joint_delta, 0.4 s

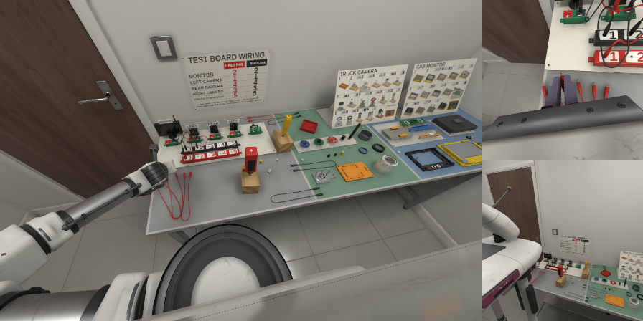R joints -89 99 114 126 -36 -46 100, 704 231 75, 65 17 -74, 26 -97 0, 8. Torso joints 671. Base. Head -11 52. Camera 243 -15 655, 60 -12 -79, -20 -98 0

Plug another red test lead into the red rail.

R563595329393038302613492 B500500500 E500500
